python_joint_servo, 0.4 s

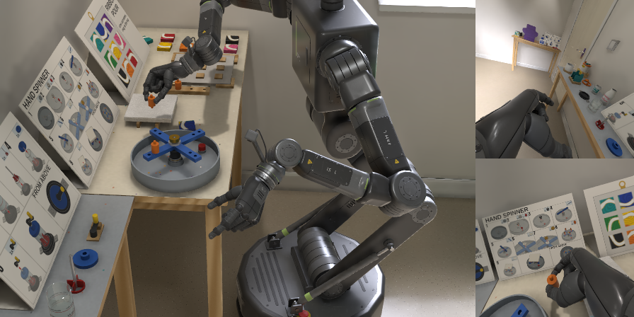R joints 86 51 -105 126 12 -67 156, 504 -121 139, 48 60 -64, 79 -62 0, 8, tips 15 30 124, 16 62 125, 7 45 62, -10 43 56, -22 41 51. L joints -21 47 29 131 11 -70 116, 411 497 165, 82 -10 -57, -12 -99 0, 60, tips 15 4 124, 15 -98 125, 6 -43 75, -10 -40 66, -21 -39 60. Torso joints 282. Base. Camera 571 1677 1162, -15 -81 -57, -98 18 0
right.servo_j([1.501, 0.884, -1.835, 2.204, 0.210, -1.167, 2.717])
right.gripper.move(0.008)
right.move_thumb(0.015, 0.030, 0.124)
right.move_index(0.016, 0.062, 0.125)
right.move_middle(0.007, 0.045, 0.062)
right.move_ring(-0.010, 0.043, 0.056)
right.move_little(-0.022, 0.041, 0.051)
left.servo_j([-0.359, 0.816, 0.502, 2.290, 0.189, -1.217, 2.023])
left.gripper.move(0.060)
left.move_thumb(0.015, 0.004, 0.124)
left.move_index(0.015, -0.098, 0.125)
left.move_middle(0.006, -0.043, 0.075)
left.move_ring(-0.010, -0.040, 0.066)
left.move_little(-0.021, -0.039, 0.060)
torso.move(0.282)
base.move(0.000, 0.000, 0.000)

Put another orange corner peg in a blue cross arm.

right.servo_j([1.402, 0.580, -1.677, 2.152, 0.256, -1.409, 2.675])
right.gripper.move(0.000)
right.move_thumb(0.016, 0.043, 0.120)
right.move_index(0.018, 0.050, 0.121)
right.move_ring(-0.010, 0.044, 0.055)
right.move_little(-0.021, 0.041, 0.051)
left.servo_j([-0.359, 0.817, 0.506, 2.292, 0.193, -1.219, 2.023])
left.move_ring(-0.010, -0.040, 0.067)
torso.move(0.280)
